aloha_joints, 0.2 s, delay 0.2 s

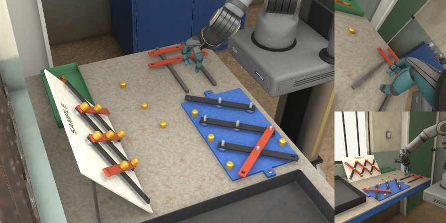R joints -57 16 -30 117 -30 64 127, 396 76 55, 2 1 -100, 14 -99 -1, 32, tips 13 17 104, 20 61 105, 6 62 105. Torso joints 477. Base. Camera 907 1035 830, -31 -68 -66, -92 40 2
[-0.994, 0.280, -0.517, 2.044, -0.516, 1.125, 2.210, 0.40, 0.013, 0.017, 0.104, 0.020, 0.061, 0.105, 0.006, 0.062, 0.105, 0.477, 0.000, 0.000, 0.000]

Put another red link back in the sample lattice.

[-0.863, 0.312, -0.656, 2.118, -0.530, 0.995, 2.135, 0.40, 0.013, 0.017, 0.104, 0.020, 0.061, 0.105, 0.006, 0.062, 0.105, 0.477, 0.000, 0.000, 0.000]
